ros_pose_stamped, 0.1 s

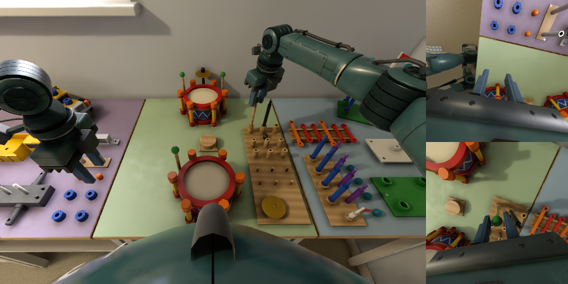R 651 -150 156, 12 7 -99, 51 -86 0, 28. L 345 269 189, 0 0 -100, 100 -2 0, 36. Base. Head 0 48. Camera 108 0 545, 67 0 -74, 0 -100 0
right_pose: {position: {x: 0.6506, y: -0.1496, z: 0.1557}, orientation: {x: -0.962, y: -0.262, z: -0.069, w: 0.018}}
right_gripper: {position: 0.0282}
left_pose: {position: {x: 0.3449, y: 0.2687, z: 0.1890}, orientation: {x: 0.713, y: 0.701, z: 0.000, w: 0.001}}
left_gripper: {position: 0.0355}
base: {forward: 0.0000, left: 0.0000, turn_left: 0.000}
head: {pan: 0.000, tilt: 0.838}

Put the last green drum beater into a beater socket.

right_pose: {position: {x: 0.6509, y: -0.1492, z: 0.1557}, orientation: {x: -0.962, y: -0.262, z: -0.069, w: 0.018}}
right_gripper: {position: 0.0130}
